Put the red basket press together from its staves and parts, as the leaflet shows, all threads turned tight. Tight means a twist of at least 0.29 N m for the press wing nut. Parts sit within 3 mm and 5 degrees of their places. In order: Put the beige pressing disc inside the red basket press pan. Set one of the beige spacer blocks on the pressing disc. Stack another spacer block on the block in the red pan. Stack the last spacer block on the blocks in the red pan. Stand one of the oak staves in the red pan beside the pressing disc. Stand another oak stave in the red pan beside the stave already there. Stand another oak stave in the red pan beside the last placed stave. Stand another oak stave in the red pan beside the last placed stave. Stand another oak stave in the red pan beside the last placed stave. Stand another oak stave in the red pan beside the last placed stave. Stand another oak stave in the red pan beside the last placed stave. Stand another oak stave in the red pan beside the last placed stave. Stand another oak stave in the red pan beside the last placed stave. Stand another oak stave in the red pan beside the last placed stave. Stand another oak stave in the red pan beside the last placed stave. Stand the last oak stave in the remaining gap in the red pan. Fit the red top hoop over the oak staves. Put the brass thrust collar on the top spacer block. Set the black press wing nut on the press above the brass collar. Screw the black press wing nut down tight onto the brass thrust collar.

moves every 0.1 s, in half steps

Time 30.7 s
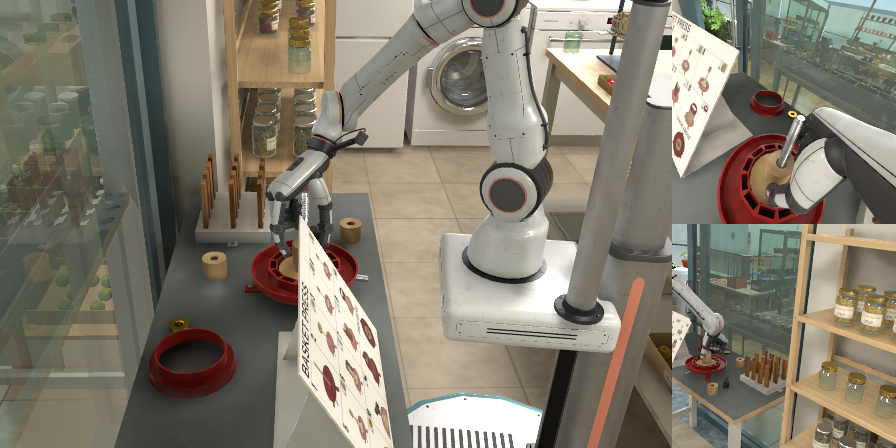C529 R491687562517593468411500454041t521523676i522609678m509562605r486557594l470555585e576560564

R493444507
R482450517
R468476529502500502500
R454502543
R439524553502500502500
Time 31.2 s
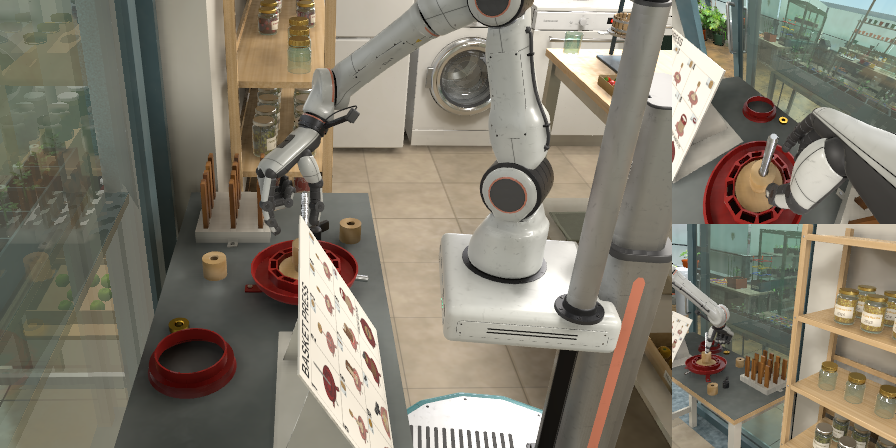C529 R485678568516594470411500454041t521523676i522609678m509562605r486557594l470555585e575560565

R428536559505500503500
R418542548507500503500
R412542535507500505500
R407542514507500505500
R406542496507502507500
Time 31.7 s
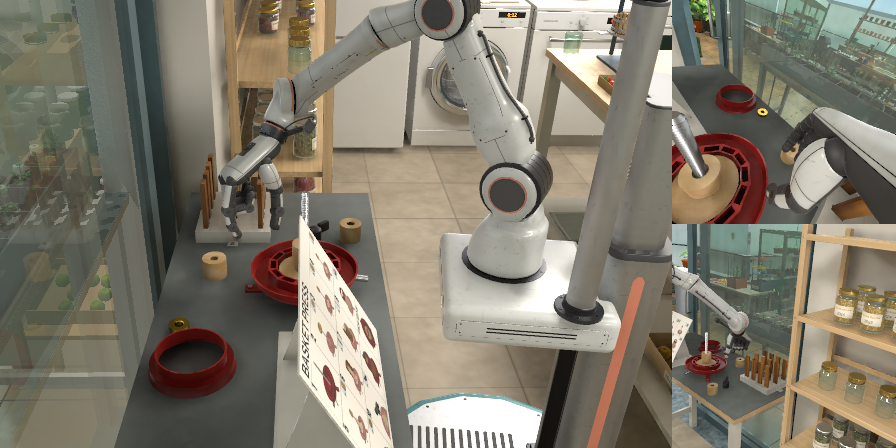C529 R462689579515595474412501453042t521523676i522609678m509562605r486557594l470555585e554570576

R410536481507502507500
R424530475507502505500
R442520476505502505500
R461514483
R480506491503500506500
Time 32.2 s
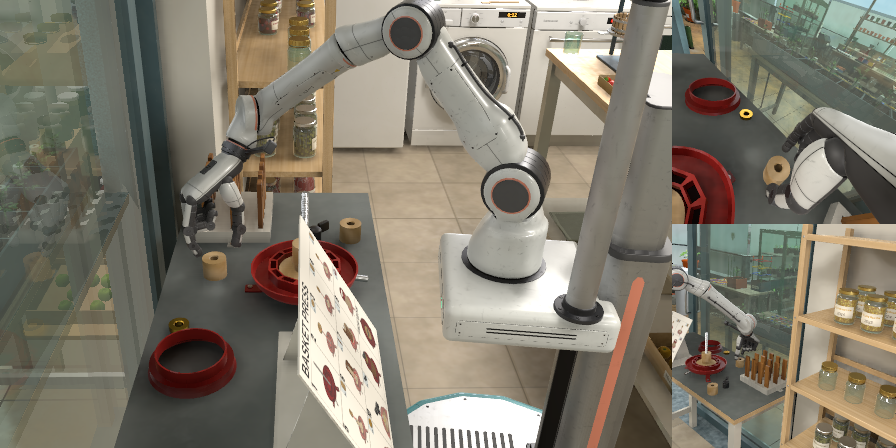C529 R443697574513597477411501454042t521523676i522610678m509562605r486557594l470555585e541579576

hold
hold
R502496500
hold
hold
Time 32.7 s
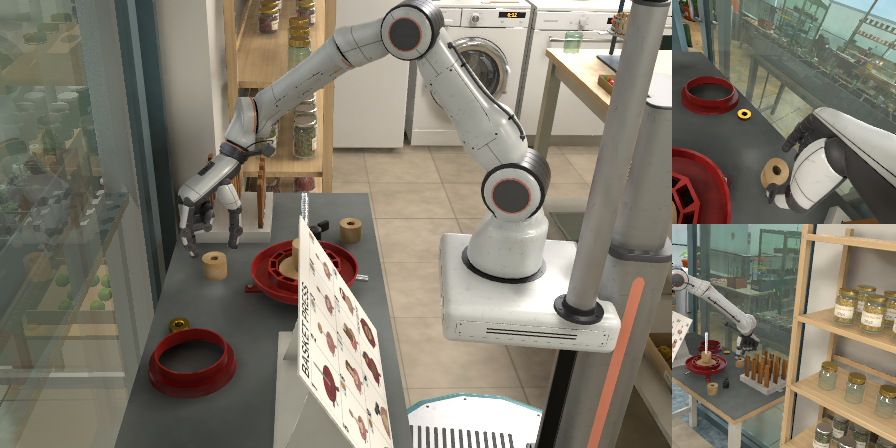C529 R442698574511597479411500454042t521523676i522610678m509562605r486557594l470555585e541579576

R502512502
R502526502
R502532502
R502528502
R502524502
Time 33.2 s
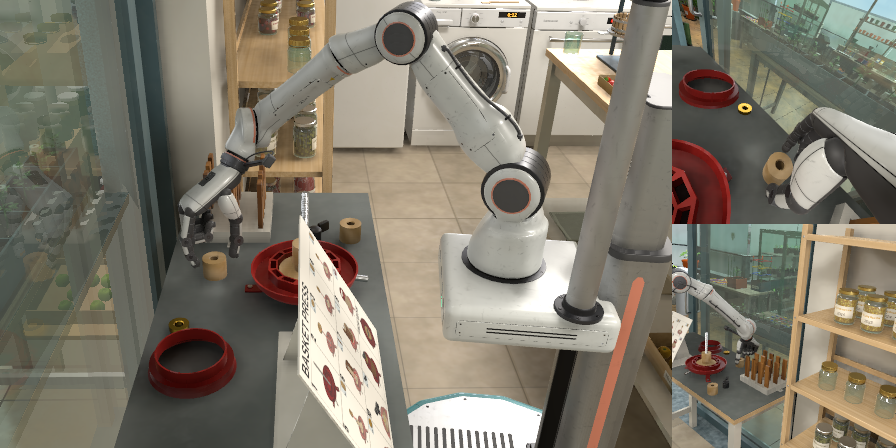C529 R442705575511597478411500454042t521523676i522610678m509562605r486557594l470555585e538581577

R502520500
R502512500
hold
hold
Rt501504500i500498500
Rt501509500i500492500
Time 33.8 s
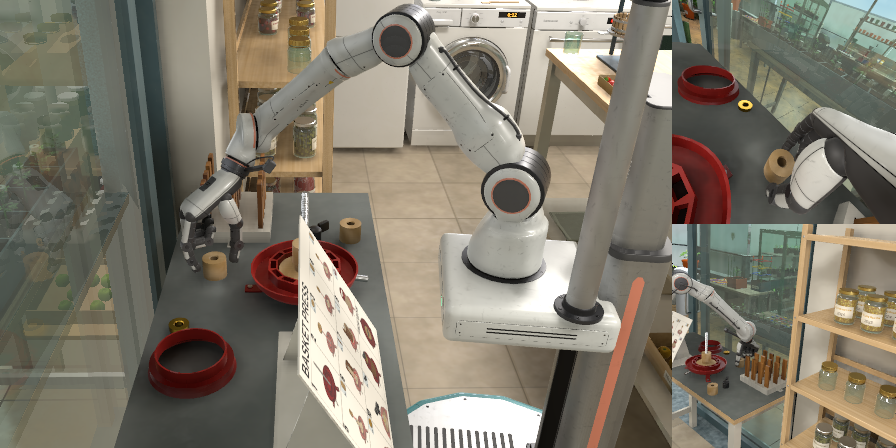C529 R442707575511597478411500454039t521525676i522608678m509562605r486557594l470555585e537582578

Rt500512500i500489500
Rt500501500i500499500
Rt500506499i500494499m500500498r500500498l500500498
Rt501513498i501488498m500499495r500500496l500500496
R502494500t501519497i502482497r500500496l501500496
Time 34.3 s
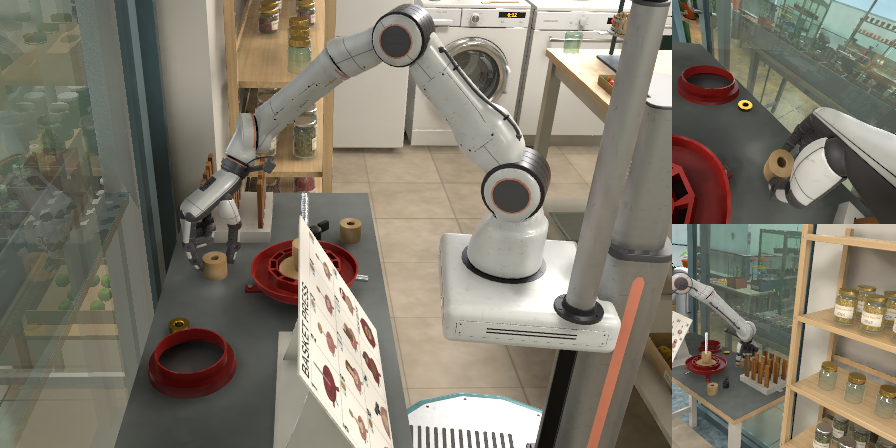C529 R442707575511597479411500454027t521533676i522601678m509562603r486557591l470556583e537582577

R502472500m500500495r500500496l501501496
R502444500t502518496i502482496m500500495r500500496l501501496
R502416500r500500496
R502398500m500500496r500501496l500501497
R504388499m501500496r499501496l500501497
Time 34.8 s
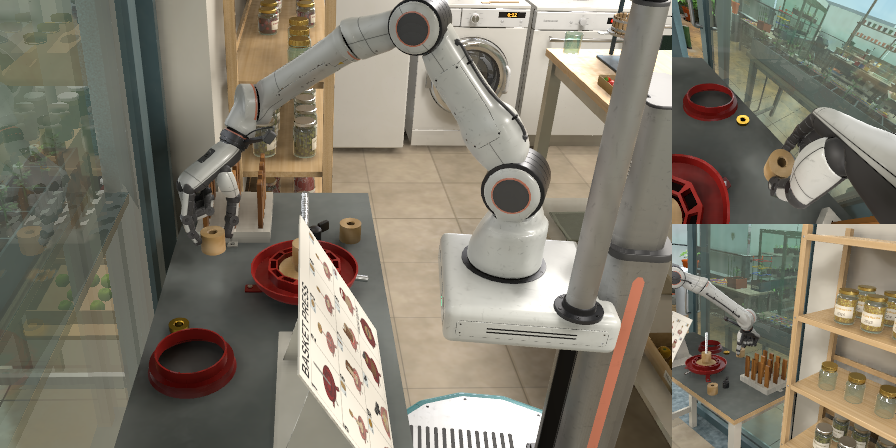C529 R442687575511597479411500454026t521534676i522601678m509561595r487557584l470557576e544576575

R510388497m501500496r499501496l500501497
R521392495m500501496r499501497l500501497
R537396490
R553404486500496498500m500502498r500502498l500501498
R566414482
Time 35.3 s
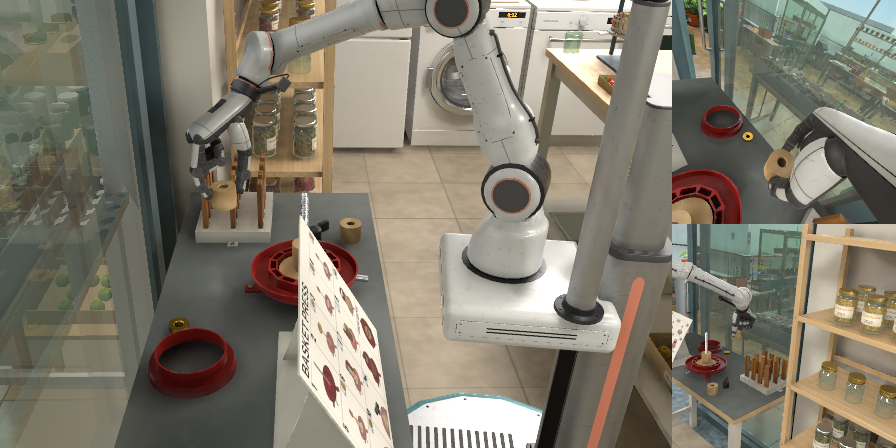C529 R449662573510597479412499453026t521534676i522601678m509563590r486558580l469559573e559566569

R580428478498496498500
R590438477498494498500m500501499r499502499
R595452476499494496500
R599458473499494496500
R597462474499494496500
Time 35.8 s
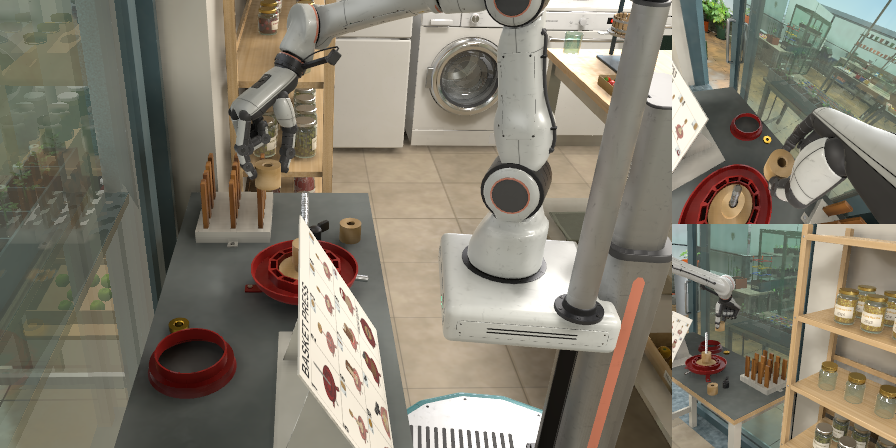C529 R476645566511597479414499450027t521534676i522601678m509564589r485561579l469559572e583558559

R594466476499494496500
R576476481497494496500
R555488486
R533508491499496496500
R518522495
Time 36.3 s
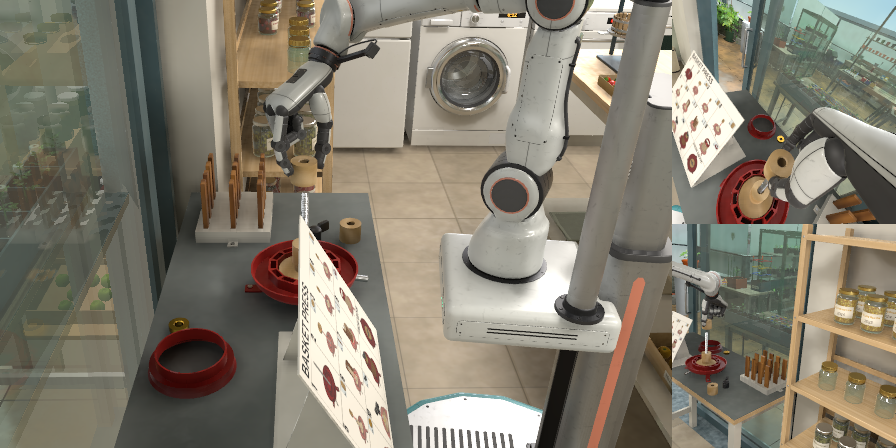C529 R491643561512597480415500447027t521534676i522601678m509564589r485561579l469559572e599558552

R506518499
hold
hold
hold
R500512502
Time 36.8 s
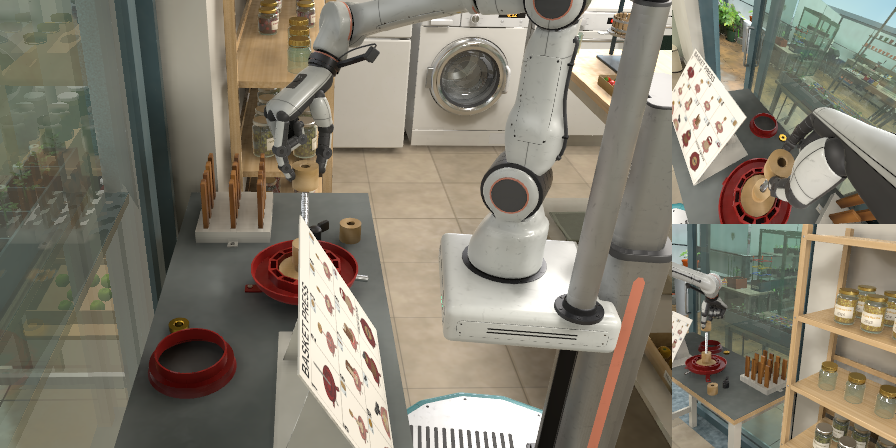C529 R492645561513597480416500446027t521534676i522601678m509564589r485561579l469559572e598558552

R501526504
R500530502
R502526502
R500530500
R500540500
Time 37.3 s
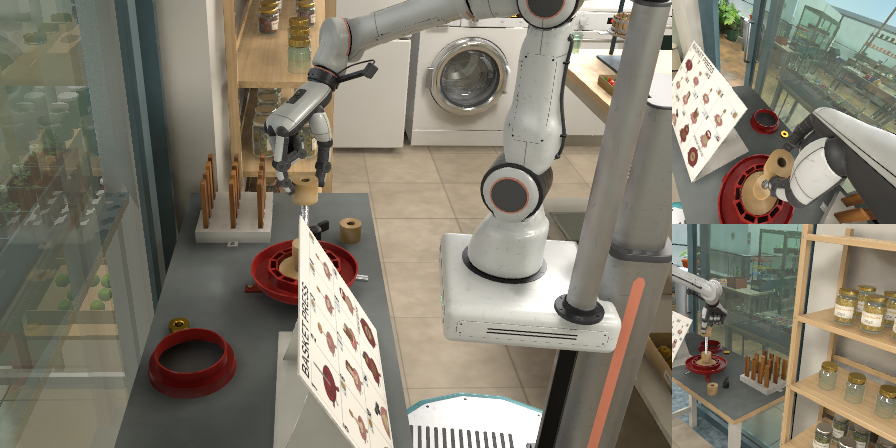C529 R491653562514597479416500446027t521534676i522601678m509564589r485561579l469559572e595558553

R502558500
R502570502
R502576502
R500570500
R500554500
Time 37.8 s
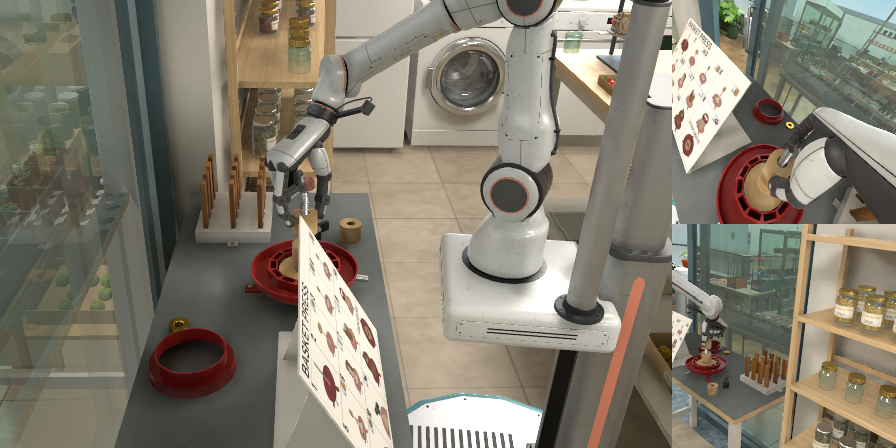C529 R491672562514597479416501446027t521534676i522601678m509564589r485561579l469559572e588558557

R502538502
R502526502
R502520500t502513497i501486497
Rt500504499i500495499
Rt500499500i500501500
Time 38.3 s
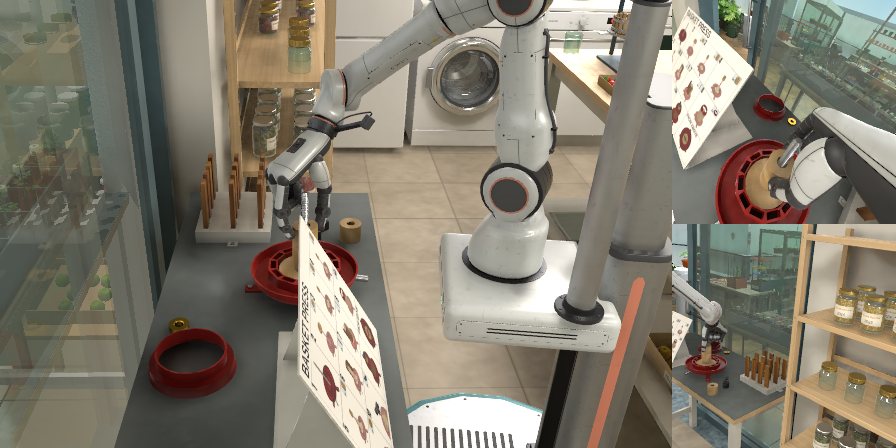C529 R492678562513597479416500446029t521533676i521601678m509564589r485561579l469559572e584558559

hold
Rt500499500i500502500
R500500500t500498500i500502500
Rt500493500i500506500m500499503r500499502l500499502
Rm500499508
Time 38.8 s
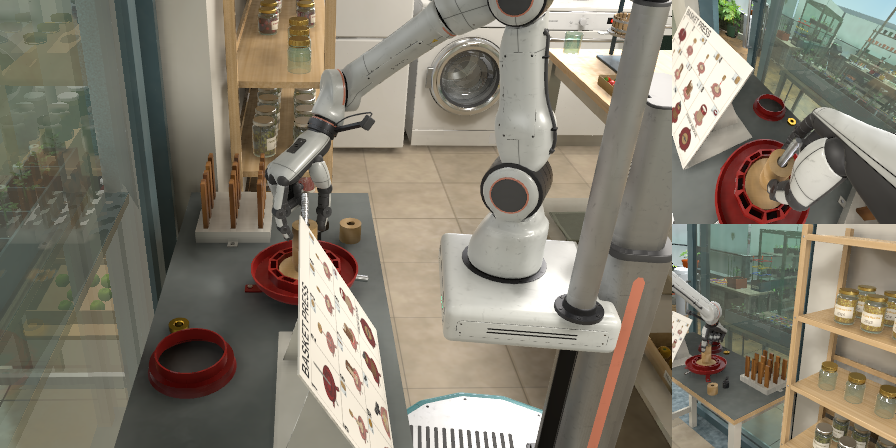C529 R491678562513597480416500446036t521527676i521607678m509563591r485560580l468559573e584558559

Ri500503500m500499508r500497509l500499506
Rm499500509r500498506l502496506
Rm499499508l502498508
Rm500499507r500500503
Rl500501504
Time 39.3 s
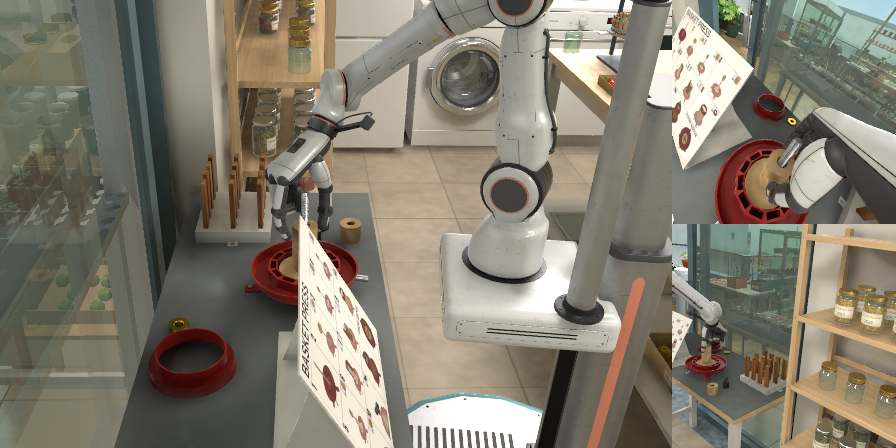C529 R491678562513597480416500446039t521525676i521609678m509562604r486558589l470556582e584558559

Rm500500502r500500503l500500503
Rr500500503
R502494502t500498500i500501500r500500503
R502474502r500500503l501500500
R500452502i500501500
R501444510
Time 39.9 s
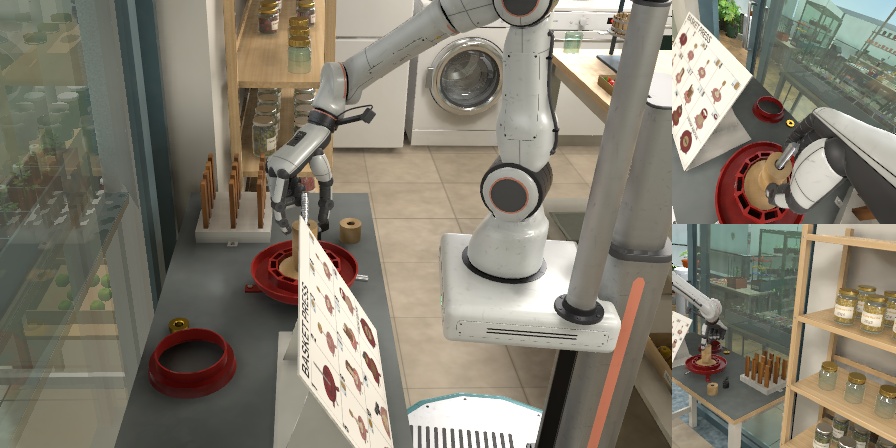C529 R491673562513597480415500447041t521523676i521609678m509562605r486558594l470556585e587558558

R504454524500500500500
R502480542500500500500
R503508560500500500500
R502532579502500500500
R505546590
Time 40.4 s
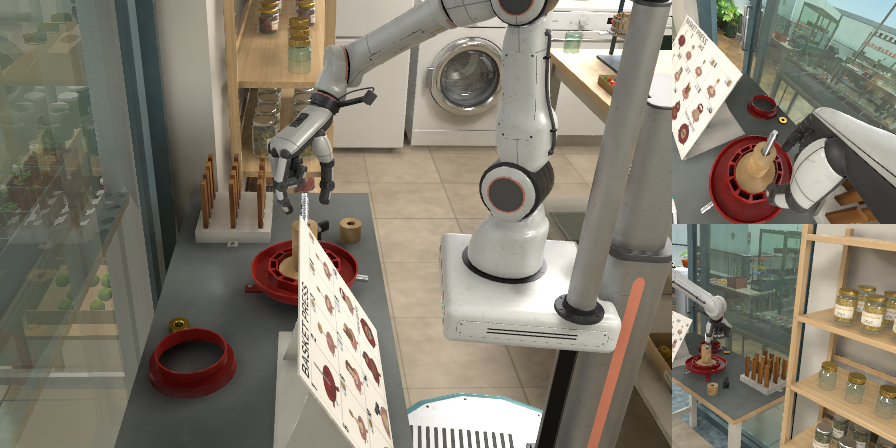C529 R492670575512597480415500447041t521523676i521610678m509562605r486558594l470556585e584558560

R512552593502500502500
R520554592504500501500
R533552586506500501500
R546554580
R559552574504500501500
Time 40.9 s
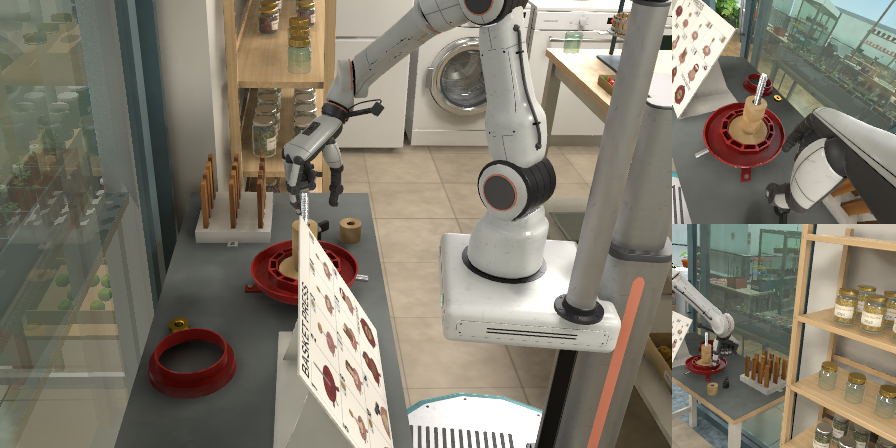C529 R498684600511598482415499447041t521523676i521610678m509562605r486558594l470556585e575562574

R568552567506500501500
R569546555
R565540545504498499500
R551530533504498499500
R535520521
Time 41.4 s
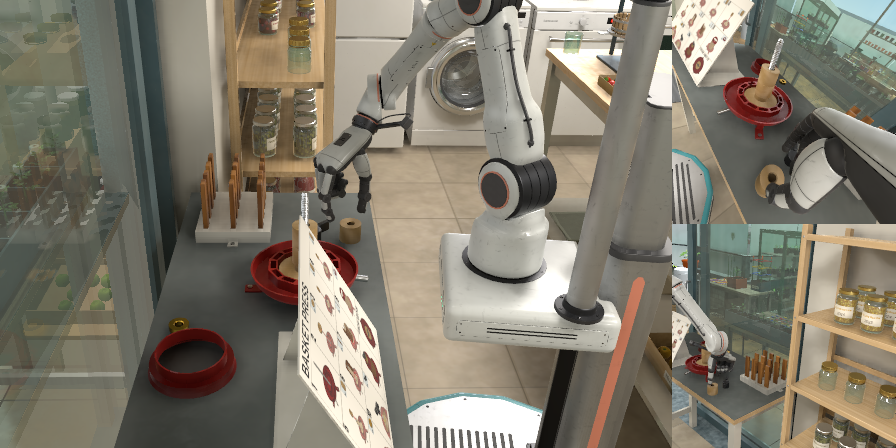C529 R515696614509598484415499447041t521523676i521610678m509562605r486558594l470556585e576564583

R520510509
hold
hold
R500498500
R500500500
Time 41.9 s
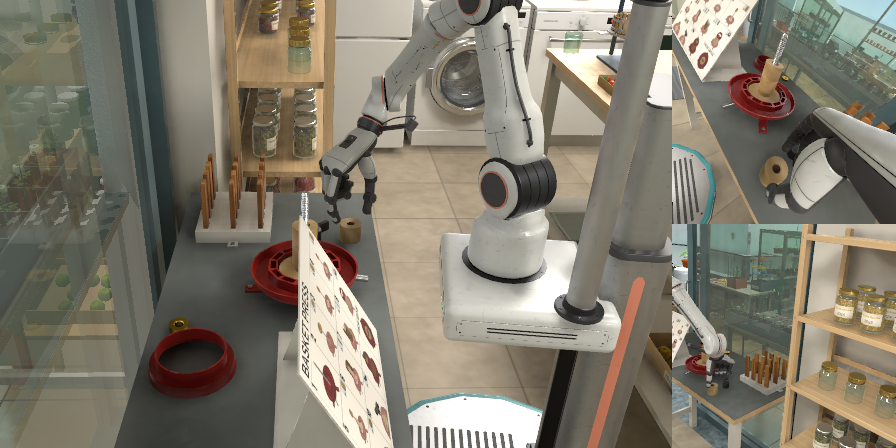C529 R517698616510598485416500446041t521523676i521610678m509562605r486558594l470556585e576565584

R498512498
R498526498
R498530498
R500526498
R500524500
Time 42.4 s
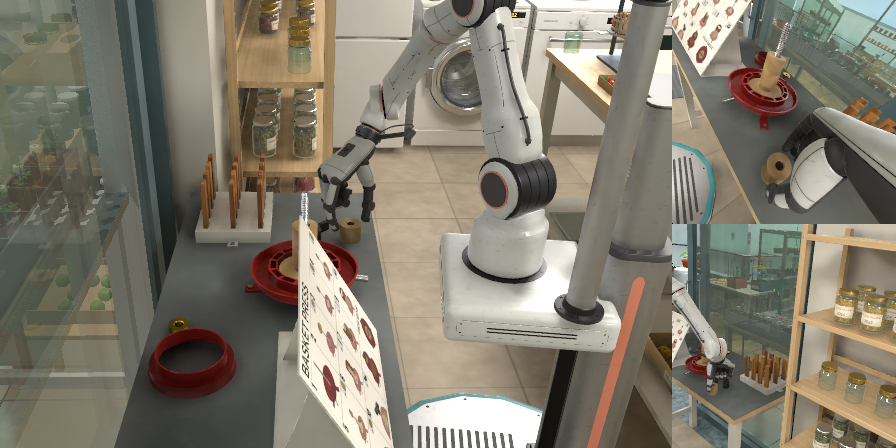C529 R517704616510598485416500446041t521523676i521610678m509562605r486558594l470556585e573567588

R500520500
hold
R502502498
hold
Rt500504500i500498500
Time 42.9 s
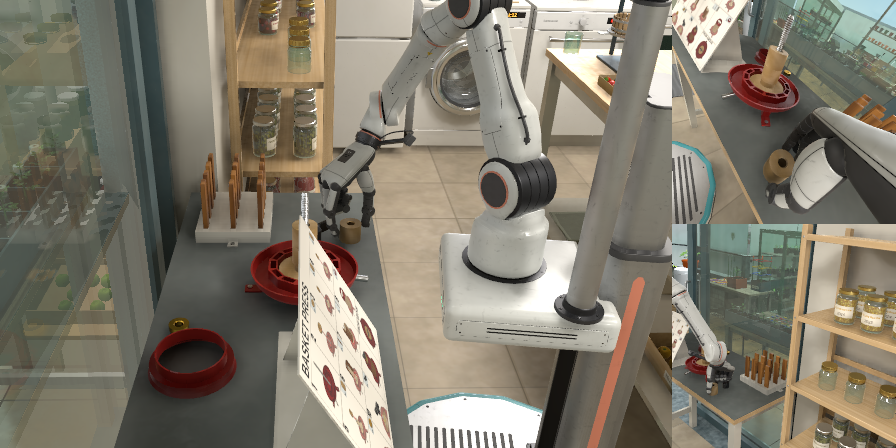C529 R517707616510598485416500446041t521523676i521610678m509562605r486558594l470556585e572568589

Rt500509500i500492500
Rt500512500i500488500
Rt500502500i500498500
Rt501507499i501493499m500500497r500500497l500500498
Rt501513497i501487497m500499495r500500496l501500496
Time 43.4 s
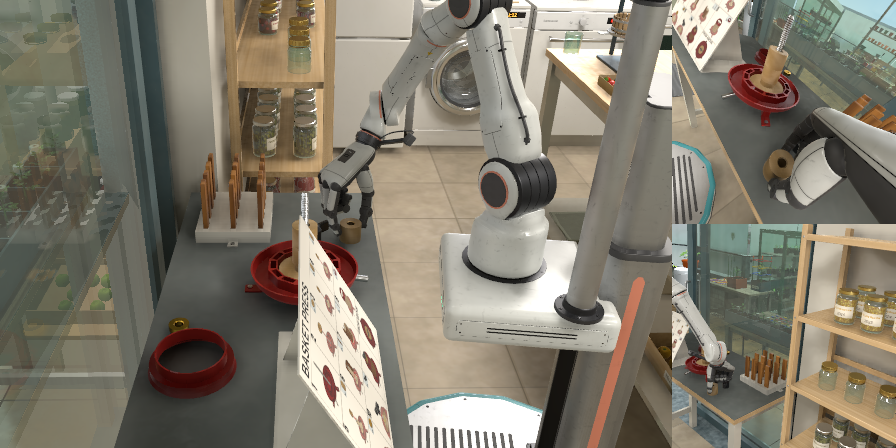C529 R517707616510598485416500446029t521532676i522602678m509562605r486558593l470556584e572568589

R500496500t502519496i502482496m500500495r500500496
R500476500m500500495r500500496l501501496
R500450498t501517497m500500496r500500496l501501496
R499426494m500500496r500501496
R497410490i502483496m500500496r500501496l500501497
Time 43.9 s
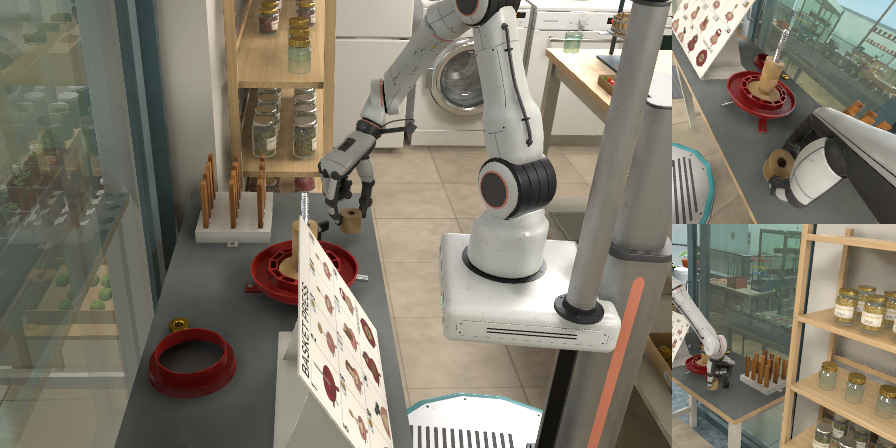C529 R517697616509598485416500446025t522534676i522600678m509562597r486557586l470557578e576564583

R493402483m500500496r500501496l500501497
R490402475m500500496r500501496l500501497
R485406464m500501496r500501497l500501497
R479410455
R476418445m500502498r499502498l500501498
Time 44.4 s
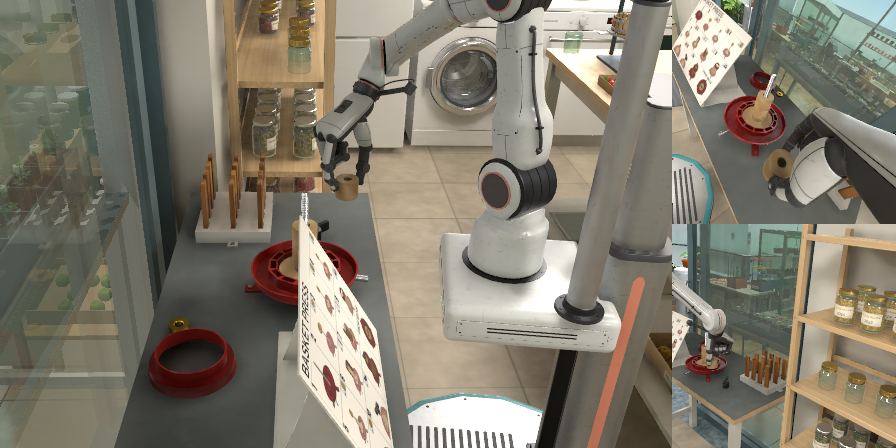C529 R513672608509599486416500446026t522534676i522600678m509563590r486559581l469559573e585559566

R473424437
R469434430498500500500
R465440424
R464448420
R462452419
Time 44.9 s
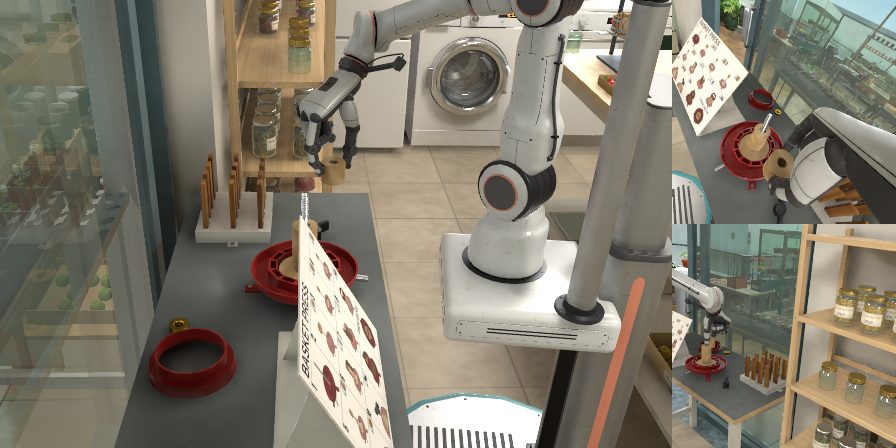C529 R505655591510599486416501446027t522534676i522600678m509564589r486560580l469559572e595558554

R462454419
R462456419
R464458422
R468462432
R474474447
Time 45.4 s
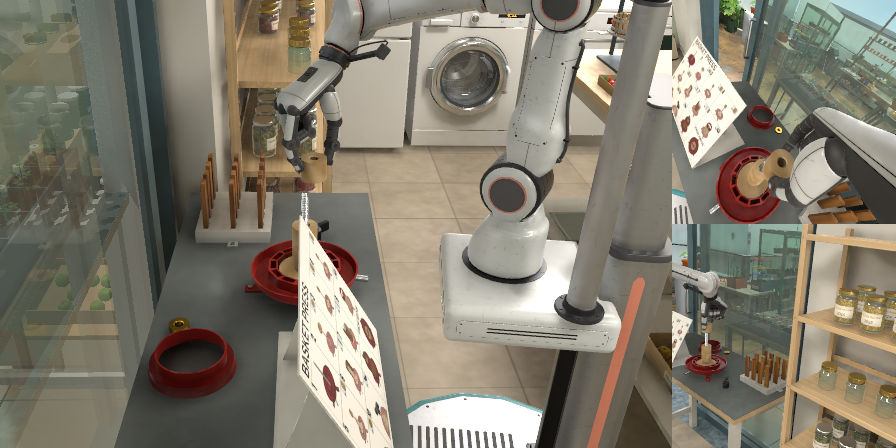C529 R495643568510599486416501446027t522534676i522600678m509564589r486560580l469559572e601558550

R482490460
R491510477
R495520491
R498516498
R500506500
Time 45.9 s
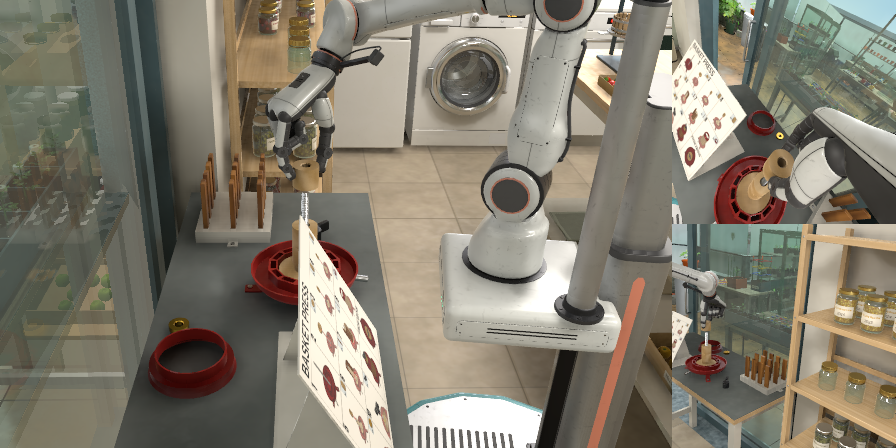C529 R492644561510598486416501446027t522534676i522600678m509564589r486560580l469559572e602558551

hold
hold
R500512502
R499524504
R499528504
